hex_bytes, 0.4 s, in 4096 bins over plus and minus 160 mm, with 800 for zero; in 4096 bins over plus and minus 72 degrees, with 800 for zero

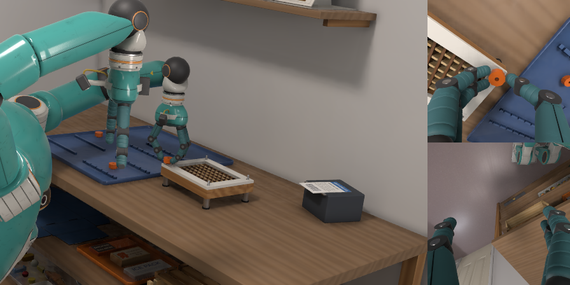R -133 368 1245, 0 100 0, -20 0 98, 126, tips 0 -75 146, 12 74 147, -12 74 147. L -64 553 1842, 0 100 0, -95 0 31, 23, tips 0 20 145, 12 -20 146, -12 -21 146. Base. Camera 637, 3 26 96, 99 -11 0

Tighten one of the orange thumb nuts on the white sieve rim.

8008008008008008000008008008008008008008008008008147F38047FF7FC2E5C2E8008177FD80080080080080C7FC800800800
